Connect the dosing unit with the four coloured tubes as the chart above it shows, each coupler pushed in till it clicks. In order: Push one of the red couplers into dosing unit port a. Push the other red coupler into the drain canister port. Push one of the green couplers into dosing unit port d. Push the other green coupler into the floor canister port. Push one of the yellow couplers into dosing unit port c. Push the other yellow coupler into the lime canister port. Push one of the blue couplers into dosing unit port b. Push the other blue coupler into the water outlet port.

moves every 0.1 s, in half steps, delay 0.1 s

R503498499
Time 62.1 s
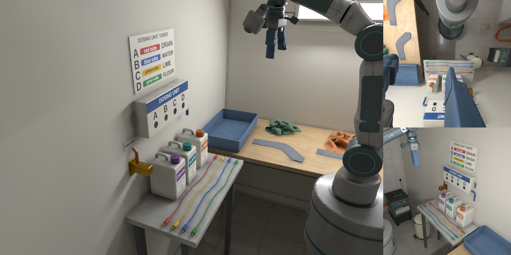C525 R576553527501600499434500425090e645530478

B503503505
B512512516
B523523532
B533533546
B538540555
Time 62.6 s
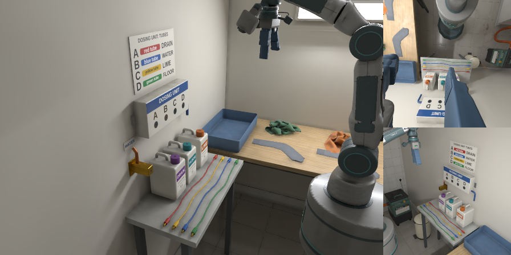C525 R565553521500600499439499421090e638530477

B540543557
B538540554
B533533546
B523524533
B512512517
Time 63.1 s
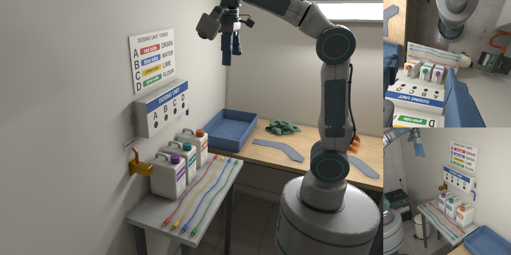C525 R528553498501600500454500411090e610530469

hold
hold
hold
hold
hold
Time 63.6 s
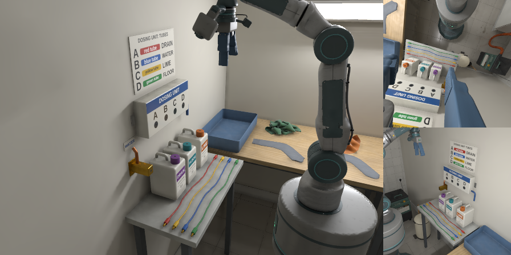C525 R527553496501600499456500410090e606530467

hold
hold
hold
hold
hold
R503490499e497494501
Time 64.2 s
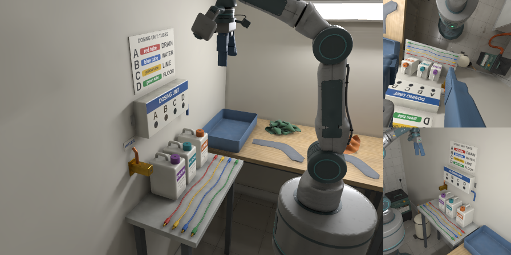C525 R526553496501600499456500410090e606530467

R503476499e497480501
R503460499e497464501
R503448499e495456502
R503442499e492456503
R503448499e495456502
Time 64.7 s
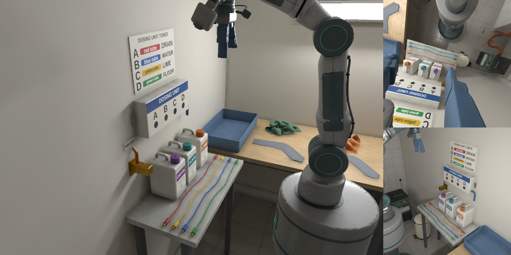C525 R526544496501600499456500410090e605524467

R503454499e497456501
R503456499e500456500
R503460499e503456499
R503474499e505462498
hold
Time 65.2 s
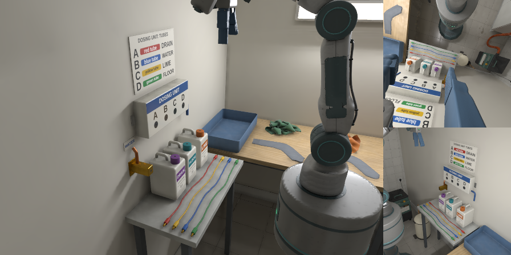C525 R526533496501600499456500410090e605513468

hold
hold
hold
hold
R492512498500494504460
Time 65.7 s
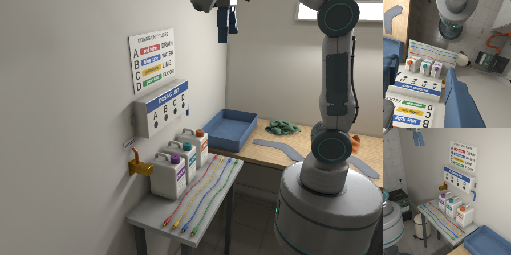C525 R526533496501600499456500410090e606510467

R478532496501486512460
R466564492501478516460
R461588490500474518460
R461604488498472517460
R462608486497472514478
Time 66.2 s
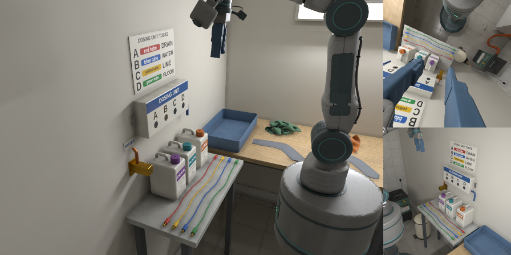C525 R518548495491600498471496404050e610510466

R465608485497470510500
R463606484496468505500
R461606483494468499500
R459606484494466495500
R459606484495466497500
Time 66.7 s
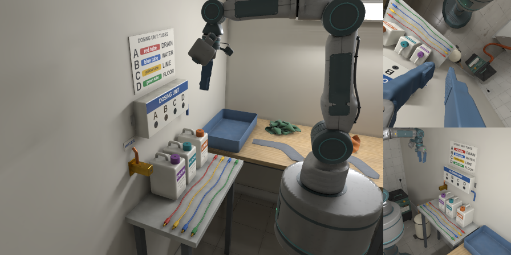C525 R508576491488599491498491400028e608510466

R461604483494468499500
R468606482495470502500
R470606483496470505500
R471608486497472507500
R471608486497472507500
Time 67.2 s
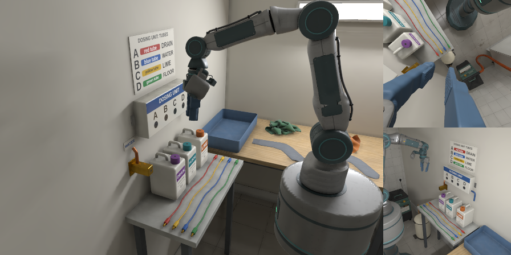C525 R499604487492598483526486404028e593513470

R471608486497470505500
R470608488497470505500
R470608488497470505500
R472608489497472505500
R472608489497472505500
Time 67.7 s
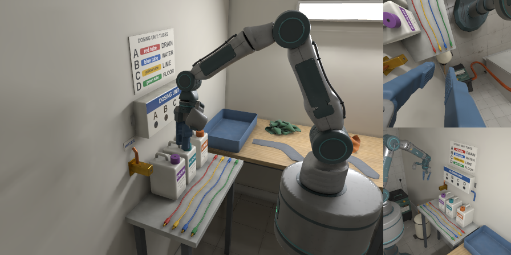C525 R491633483493597478551485415028e576519475

R472608489497472505500
R472608489497472505500
R474608490497472507500
R476610490498472508500
R476610490500472509500
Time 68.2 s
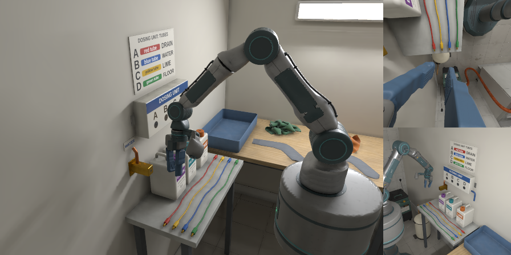C525 R483662480495596474571485431028e556532479

R476608490500470509500
R478608491498470508500
R479610492498472508500
R483608494499478506500
R491594496500486504500
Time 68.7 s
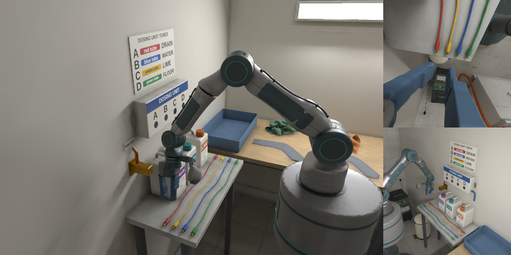C525 R477691478496596472587489452028e539551482

R496572498500494504500
R501538498
hold
R504496502
hold
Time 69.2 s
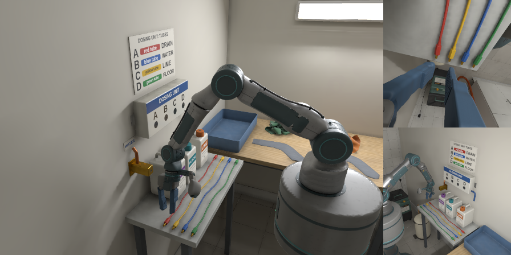C525 R476704477495596471589491456028e532563483

R500500504500500500494
R496516513
R490534524
R488552530
R490558526
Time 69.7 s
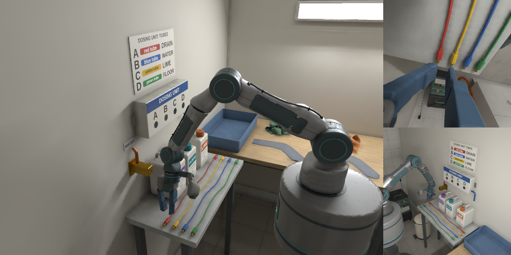C525 R474709481496596471589491456022e530566485

R494558517
R498552508
R502540501
R503526499
R503516499
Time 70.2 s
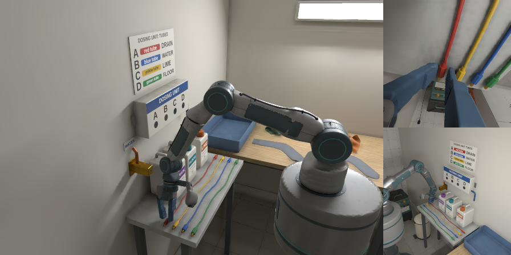C525 R473723484496596471589491456022e526579489

R502512501
hold
hold
R502502501502498501478
hold
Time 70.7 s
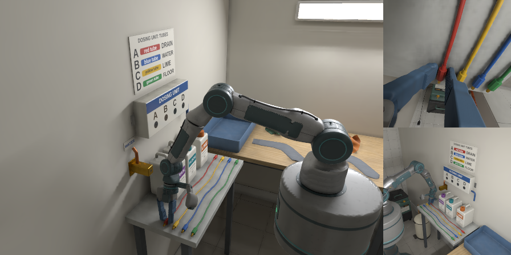C525 R473725484496596472589491456022e525581489

hold
hold
hold
hold
R503496499
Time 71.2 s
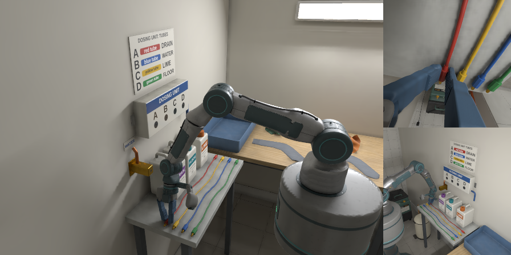C525 R473725484496596472590491457014e525581488

R510474498
R519442494499502502500
R525408490498506499500
R528394487496510498500
R524396492494520495500
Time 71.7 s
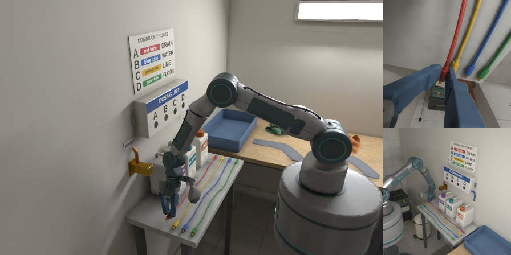C525 R476712482494596472588492454014e528571487

R517406497490530493500
R509416504488536492500
R506420512487538494500
R506418519487536496500
R505416522487536496500
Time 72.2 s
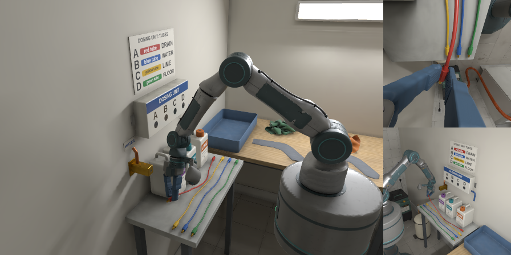C525 R479690483490594466571483432014e539553487

R506414525487536496500
R503416526485536495500
R502418528485536495500
R502420528487536496500
R501422530487536496500
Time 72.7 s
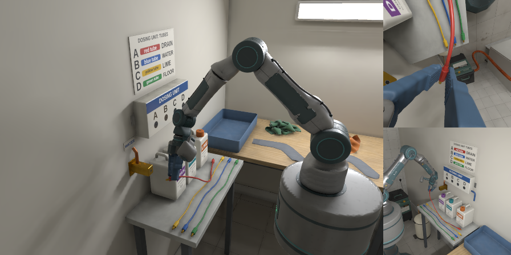C525 R479669490482589459545471416014e550541491

R502424532487536496500
R500426538487538496500
R500428540488538497500
R499428544488536497500
R499430548486536497500
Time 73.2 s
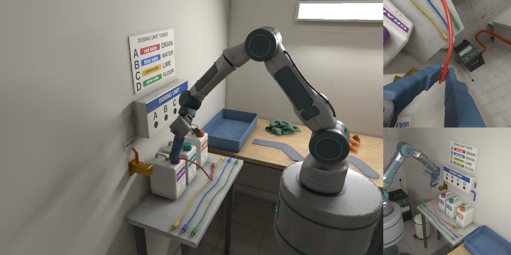C525 R479650499471586457515460410014e561533493

R496434554486536497500
R496440558486536497500
R495446560487536498500
R495450560487538498500
R494454562488538497500
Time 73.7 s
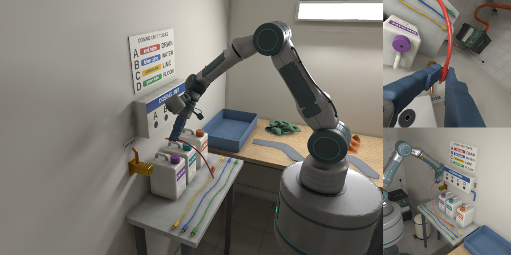C525 R477635514459581458485449416014e569529496

R493460561488536497500
R478470554492526498500
R469482541494516499500
R474492521
R490496506
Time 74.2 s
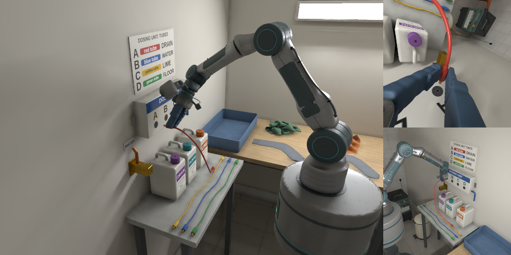C525 R472628527452579462465443426014e570530500

hold
hold
hold
hold
R502498496
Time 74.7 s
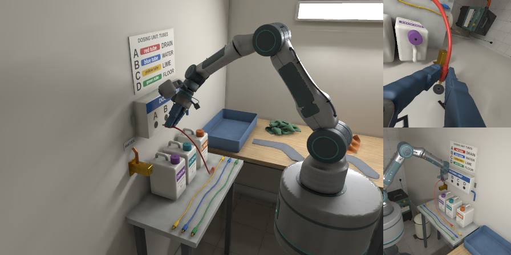C525 R471628528452579462465443426014e570530501

hold
hold
hold
hold
hold
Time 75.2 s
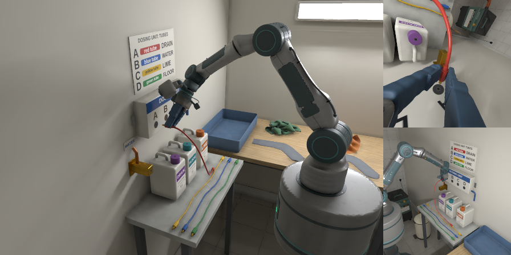C525 R472628527452579462465443426014e570530501

R486498502
R468500507502500501500
R464502509
R476500508
R486496506499500502500
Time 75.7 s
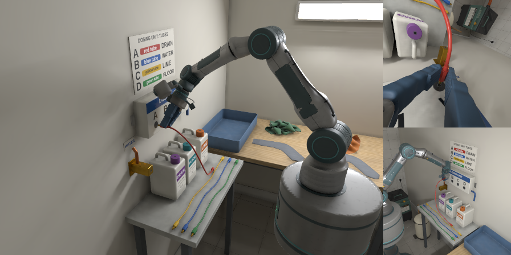C525 R466628529452579462465443426014e566533502

R489494504
R488498506
R486498506502500501500
R485498508
R482498509501502503500
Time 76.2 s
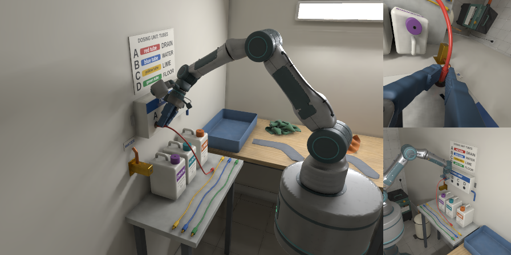C525 R462628531451579462466443425014e564536504

R482498509501502503500
R477498511
R472498513503504504500
R473498514
R471498515504504506500
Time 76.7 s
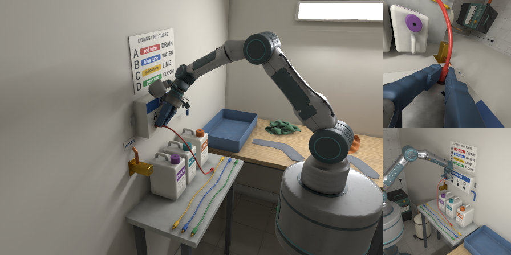C525 R461628531452579462466443426014e561539505

hold
R479498512503504504500
R490496506503502504500
R499496502501502503500
R508496497502502501500
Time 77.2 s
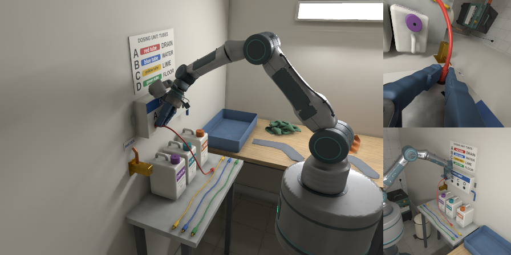C525 R461628531451579462466443426014e561539505

R508496497
R508496497
R508496497500500500500
hold
R508496497500500500514
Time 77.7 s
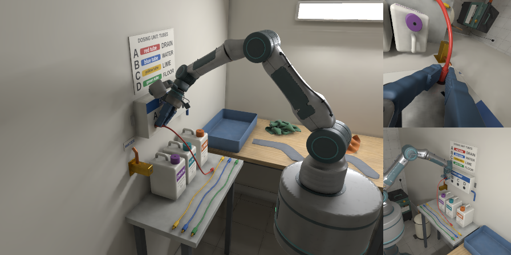C525 R461628531451578462466443425014e563537504

hold
hold
hold
R504496500
R521478502
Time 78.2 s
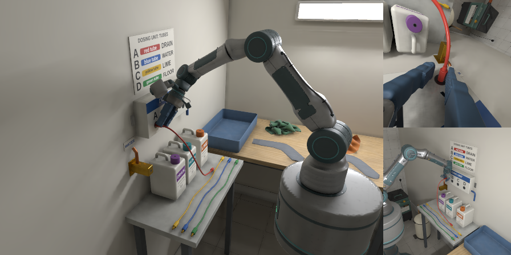C525 R462628531451578462466443426028e563536504

R544460506501498498500
R570460512506490501500
R585478517511482501500
R580508523515474501500
R569532527518468500500
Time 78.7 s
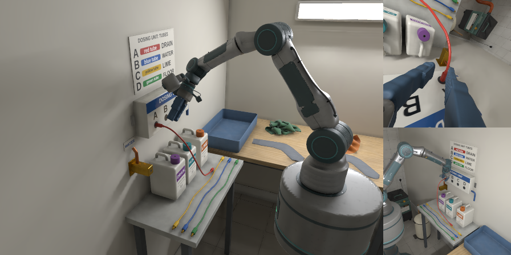C525 R476622534453580462473447420028e571530502

R560550527519464498500
R560552527521464499500
R563554526521466499500
R565556527521466499500
R563560526520466496500
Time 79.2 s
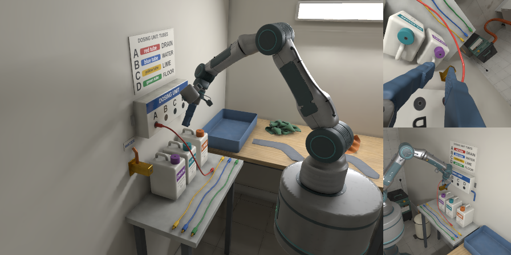C525 R492635542464586464499461408028e574531506

R559562529520466496500
R558562528521466499500
R555562529521466499500
R553560528519466498500
R553562528519466498500
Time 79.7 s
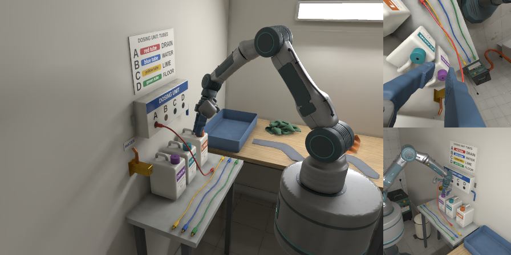C525 R506651550475592470528477407028e574534512

R550562529519466498500
R550562529519466498500
R546564529519464498500
R543564530519464498500
R543566530519466498500
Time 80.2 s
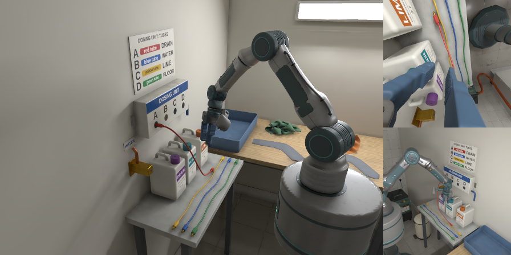C525 R519668558484596478556491418028e573539518

R543566530518466500500
R541568529518466500500
R539568530519464498500
R534564530519466498500
R531562528519466498500
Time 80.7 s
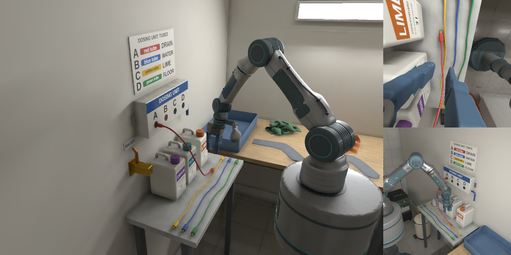C525 R529686567489599489579502439028e572546525

R530562526518464500500
R528566525518466500500
R523566518513476500500
R514560509509486500500
R505536503504494500500
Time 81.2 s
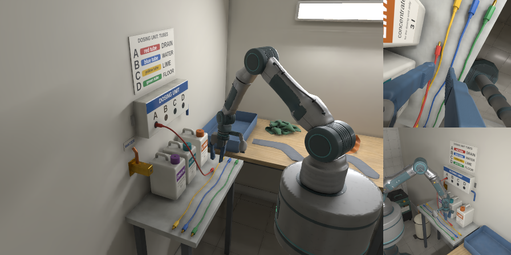C525 R535703573491600499592508463028e570555533

R501512498503498499500
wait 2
R501496498
hold
R501496498
R501496498
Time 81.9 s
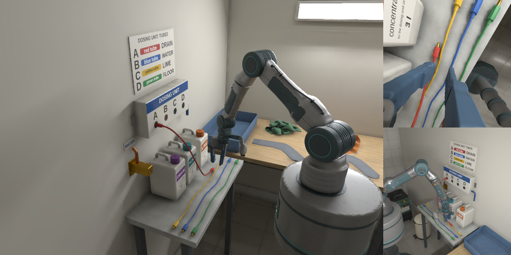C525 R536707573491600500593508465028e569559534

hold
R501496498
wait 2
R486506511499500502493
R472518526496498503500
R465534532495498502500
R471546528495498502500
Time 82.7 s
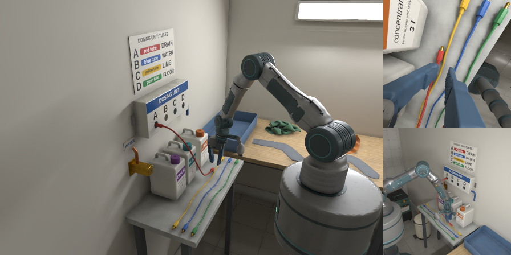C525 R532709577490599498593509465021e568562536

R481550515
R493548505
R498536499
R498524499
R488510503
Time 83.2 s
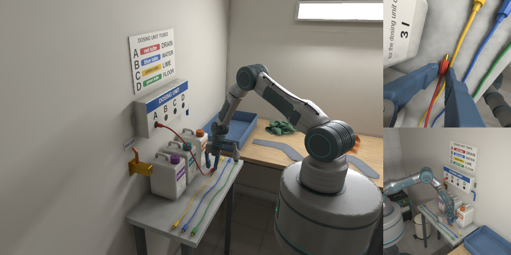C525 R528721580490599496594508466021e564575541

R478504505
R482506505
R493512501
R501510498
hold
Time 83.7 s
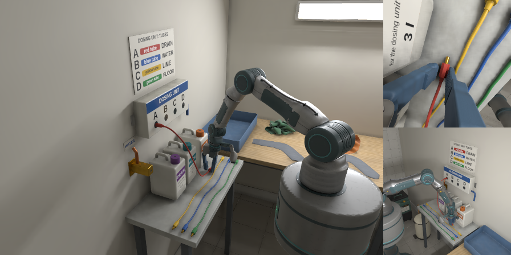C525 R525724581490599496594508466021e562579541

R501498498
hold
hold
hold
R501498498502500501479
hold
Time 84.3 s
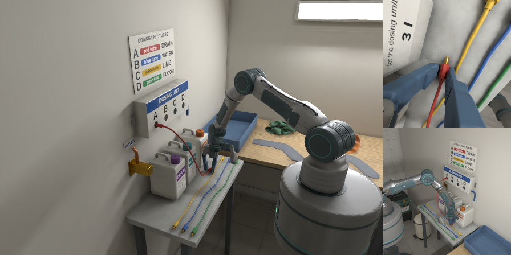C525 R525724581490599496594508466021e562580541

hold
hold
hold
hold
R506482496
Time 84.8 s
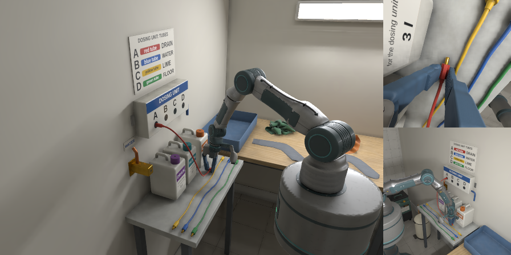C525 R525724581489599497594509466015e562579541

R513456491
R518428482503504499500
R519412469507510499500
R512420457513520502500
R498442448516526503500
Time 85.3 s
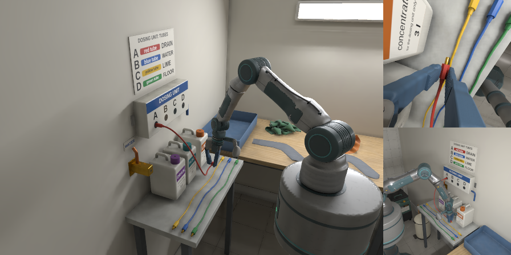C525 R528710578489599501592511462015e565567537

R485460444517530506500
R476468444517528511500
R473468445513526515500
R470466448508524520500
R465464449505524522500
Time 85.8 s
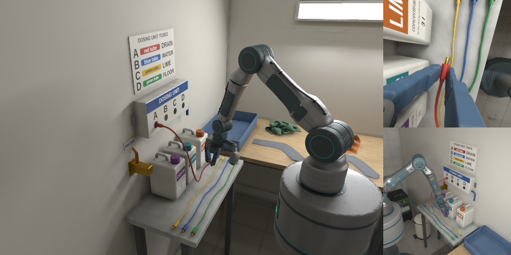C525 R524701564483597518578525443015e563552524

R462462450503522526500
R460462449499520529500
R457460446495518533500
R461460448492518534500
R465462452488516534500
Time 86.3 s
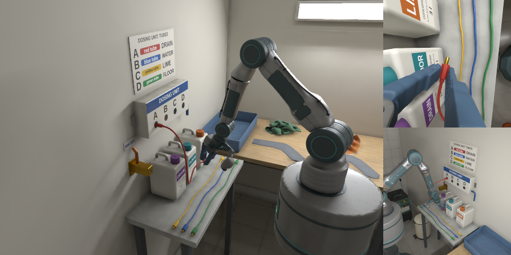C525 R514692552465590524558542430015e562544515

R465462457485514535500
R466460461483512536500
R466458466483510536500
R466458470483510534500
R465456472482510533500
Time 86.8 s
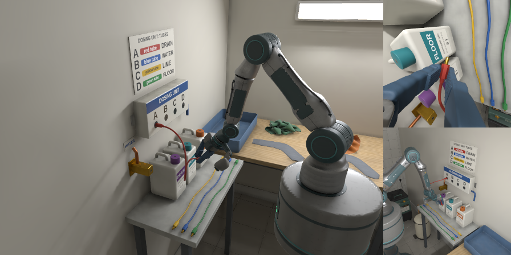C525 R505682543442579519535546418015e564540511

R464452474479508534500
R465448476479506534500
R466446479479506534500
R465444481477506533500
R462444482477506533500
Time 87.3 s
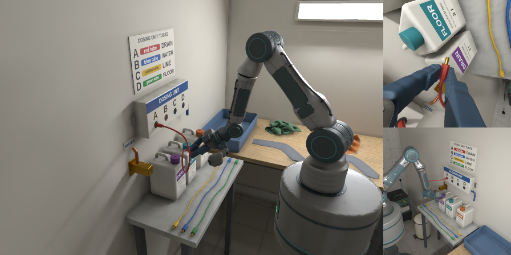C525 R495670537422562511516537409015e566538511

R460446485478506532500
R460450487478506532500
R461454490475504532500
R460460492475504532500
R459468493476504531500
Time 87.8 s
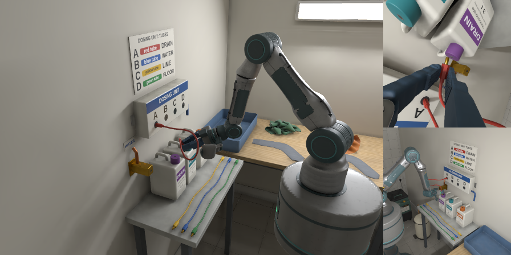C525 R485657534409540505503520402015e565539512

R459474493476502531500
R465488494478502527500
R475508497483502521500
R486516497489500514500
hold
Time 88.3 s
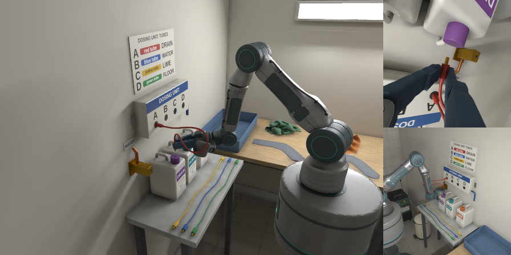C525 R476655533402520502498502400015e558549516

hold
hold
hold
hold
R503510499495502496500
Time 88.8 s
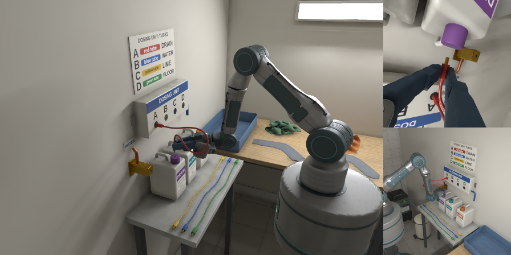C525 R475656533402518501499500400015e557552517

R505520498492502494500
R504522497494500495500
R501518498
R501516498
R502516496
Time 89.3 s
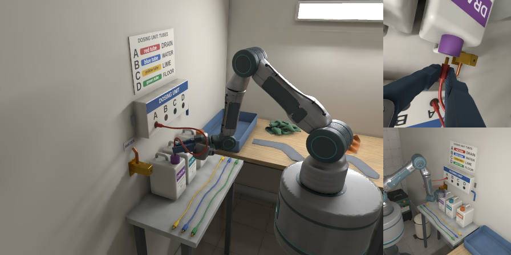C525 R476661533402522501499496400015e556554518

R502514496
R501514498501500498500
R501518498
R501524498
R501524498
